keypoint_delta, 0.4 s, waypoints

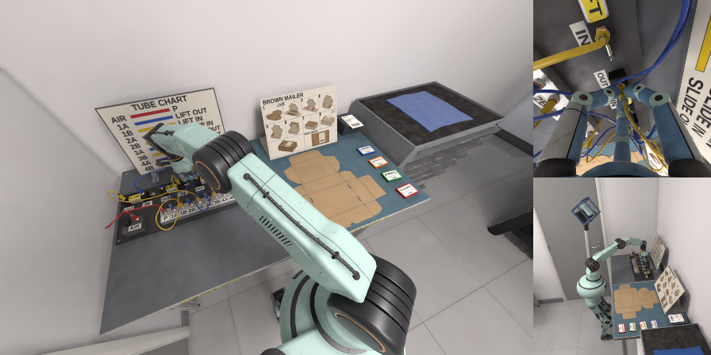R -326 633 490, 7 98 16, 40 -17 90, 6, tips 0 -11 146, 10 6 147, -9 6 147. Base. Head -20 53. Camera 709, 0 80 60, 100 0 0

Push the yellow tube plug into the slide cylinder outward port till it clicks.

R499493498492504481512494525t500488501i510505500m489506500 B500499500
